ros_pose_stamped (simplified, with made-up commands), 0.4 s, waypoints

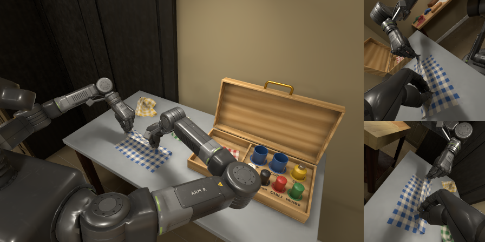R 455 -126 95, 0 0 -100, 48 88 1, 0, tips 17 45 125, 24 55 125, 7 48 126, -10 43 56, -22 42 51. L 521 57 88, 0 0 -100, 30 95 0, 0, tips 17 -41 124, 23 -56 124, 6 -50 127, -10 -43 56, -22 -42 51. Base. Camera -118 -426 724, 75 24 -62, 29 -96 -1
right_pose: {position: {x: 0.4552, y: -0.1259, z: 0.0946}, orientation: {x: 0.250, y: 0.968, z: 0.002, w: 0.002}}
right_gripper: {position: 0.0000}
right_thumb: {thumb_x: 0.0165, thumb_y: 0.0449, thumb_z: 0.1246}
right_index: {index_x: 0.0243, index_y: 0.0555, index_z: 0.1254}
right_middle: {middle_x: 0.0067, middle_y: 0.0480, middle_z: 0.1258}
right_ring: {ring_x: -0.0101, ring_y: 0.0432, ring_z: 0.0558}
right_little: {little_x: -0.0219, little_y: 0.0417, little_z: 0.0511}
left_pose: {position: {x: 0.5209, y: 0.0566, z: 0.0883}, orientation: {x: 0.151, y: 0.989, z: 0.002, w: 0.000}}
left_gripper: {position: 0.0000}
left_thumb: {thumb_x: 0.0168, thumb_y: -0.0413, thumb_z: 0.1239}
left_index: {index_x: 0.0225, index_y: -0.0557, index_z: 0.1240}
left_middle: {middle_x: 0.0061, middle_y: -0.0496, middle_z: 0.1265}
left_ring: {ring_x: -0.0098, ring_y: -0.0426, ring_z: 0.0557}
left_little: {little_x: -0.0219, little_y: -0.0420, little_z: 0.0511}
base: {forward: 0.0000, left: 0.0000, turn_left: 0.000}

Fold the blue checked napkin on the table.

right_pose: {position: {x: 0.4297, y: -0.1141, z: 0.0714}, orientation: {x: 0.262, y: 0.965, z: 0.003, w: 0.001}}
right_thumb: {thumb_x: 0.0164, thumb_y: 0.0559, thumb_z: 0.1206}
right_index: {index_x: 0.0223, index_y: 0.0498, index_z: 0.1237}
right_middle: {middle_x: 0.0058, middle_y: 0.0420, middle_z: 0.1222}
right_ring: {ring_x: -0.0104, ring_y: 0.0428, ring_z: 0.0556}
right_little: {little_x: -0.0214, little_y: 0.0413, little_z: 0.0512}
left_pose: {position: {x: 0.5014, y: 0.0667, z: 0.0643}, orientation: {x: 0.161, y: 0.987, z: 0.003, w: 0.001}}
left_thumb: {thumb_x: 0.0157, thumb_y: -0.0504, thumb_z: 0.1203}
left_index: {index_x: 0.0225, index_y: -0.0554, index_z: 0.1238}
left_middle: {middle_x: 0.0054, middle_y: -0.0419, middle_z: 0.1232}
left_ring: {ring_x: -0.0099, ring_y: -0.0423, ring_z: 0.0561}
left_little: {little_x: -0.0216, little_y: -0.0421, little_z: 0.0512}
